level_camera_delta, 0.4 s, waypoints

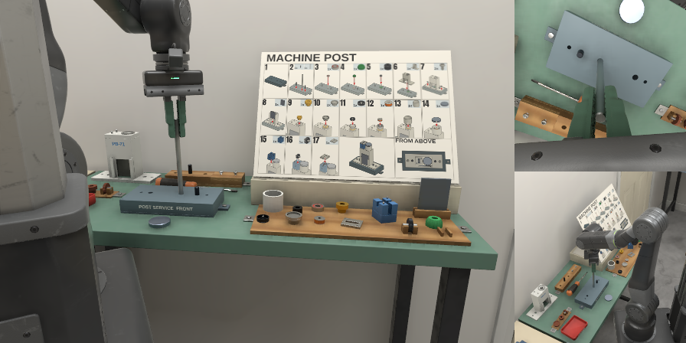R -166 135 751, 0 100 0, -92 0 -38, 9. Camera 303, 0 28 96, 100 1 0

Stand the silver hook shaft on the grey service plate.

R500510500500500500491
